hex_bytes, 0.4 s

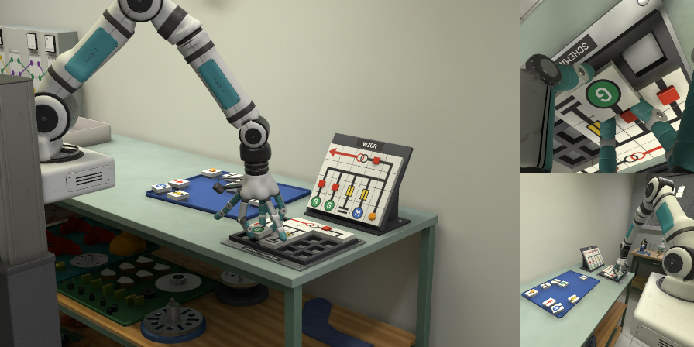R -6 664 1851, 4 100 5, 70 -7 71, 50, tips 0 -33 147, 115 -38 127, 19 26 146, -19 27 146, -116 -38 125. Base. Camera 1574, 0 27 96, 100 1 0

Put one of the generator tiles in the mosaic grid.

80F807804800800800C7C800800800800800800800800800800800800800800800800800800
